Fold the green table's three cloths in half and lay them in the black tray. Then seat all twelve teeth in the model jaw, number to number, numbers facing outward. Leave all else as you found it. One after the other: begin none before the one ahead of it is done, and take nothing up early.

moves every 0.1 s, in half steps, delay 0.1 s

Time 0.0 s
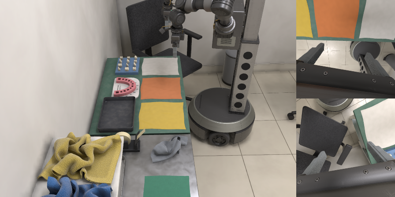C538 R527721733500600500478500402110e576626774 L533715627500600500521500598110e586631595

hold
R500496500 L500496500
R500488500e500488500 L500488500e500488500
R502476501e500476500 L500476500e500476500
R502466501e500464500 L500464500e498464499
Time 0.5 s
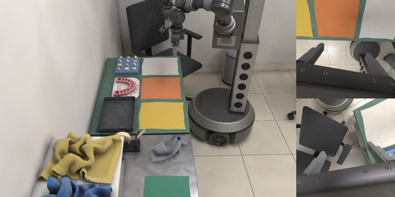C538 R527719733500600500478500402110e576623774 L533712627500600500521500598110e586628595

R502456501e500458500 L502456501e500458500
R500446500e504452500 L502446501e504452502
R500448500e504454500 L500448500e503452504
R500454500e502456501 L500454500e501456503
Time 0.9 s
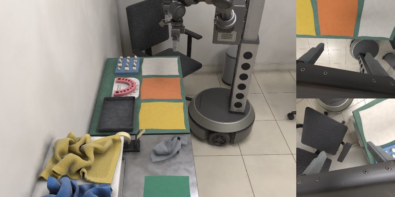C538 R527708733500600500478500402110e577614774 L533702627500600500521500598110e587619596

R499458502e499460502 L502460501e500458500
R499458502e500458500 L499460502e500458500
R500458500e500458500 L499456502e500458500
R500460500e498460499 L500458500e498460499
